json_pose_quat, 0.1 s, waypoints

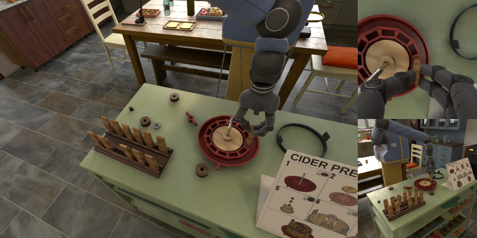R 718 101 134, 1 10 -100, -6 99 10, 3, tips 0 -13 176, 15 13 178, -15 12 178. Camera 1145 64 652, -55 -34 -77, -43 90 -9
{"arm": {"position": [0.718, 0.101, 0.134], "rotation": [0.007, -0.028, 0.998, 0.048], "gripper": 0.003, "thumb": [0.000, -0.013, 0.176], "index": [0.015, 0.013, 0.178], "middle": [-0.015, 0.012, 0.178]}}

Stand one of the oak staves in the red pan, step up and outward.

{"arm": {"position": [0.718, 0.101, 0.130], "rotation": [0.005, -0.027, 0.999, 0.042], "gripper": 0.000, "thumb": [0.000, 0.003, 0.169], "index": [0.015, 0.002, 0.173], "middle": [-0.015, -0.001, 0.173]}}
